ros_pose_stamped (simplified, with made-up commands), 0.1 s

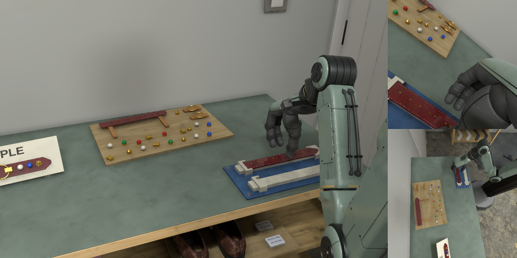R 470 -259 904, -3 -1 -100, 94 -34 -2, 38, tips 19 27 149, 31 84 150, 9 85 150, -13 48 80. Base. Camera -10 431 1393, 68 -56 -48, -64 -77 -1
pose: {position: {x: 0.4698, y: -0.2591, z: 0.9044}, orientation: {x: -0.819, y: -0.574, z: 0.014, w: 0.003}}
gripper: {position: 0.0383}
thumb: {thumb_x: 0.0191, thumb_y: 0.0271, thumb_z: 0.1488}
index: {index_x: 0.0310, index_y: 0.0842, index_z: 0.1498}
middle: {middle_x: 0.0086, middle_y: 0.0846, middle_z: 0.1501}
ring: {ring_x: -0.0134, ring_y: 0.0485, ring_z: 0.0796}
base: {forward: 0.0000, left: 0.0000, turn_left: 0.000}

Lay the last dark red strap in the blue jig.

pose: {position: {x: 0.4827, y: -0.2537, z: 0.9113}, orientation: {x: -0.819, y: -0.574, z: 0.014, w: 0.003}}
gripper: {position: 0.0380}
thumb: {thumb_x: 0.0192, thumb_y: 0.0273, thumb_z: 0.1488}
index: {index_x: 0.0309, index_y: 0.0840, index_z: 0.1498}
middle: {middle_x: 0.0086, middle_y: 0.0843, middle_z: 0.1500}
ring: {ring_x: -0.0134, ring_y: 0.0484, ring_z: 0.0790}
base: {forward: 0.0001, left: 0.0000, turn_left: 0.000}
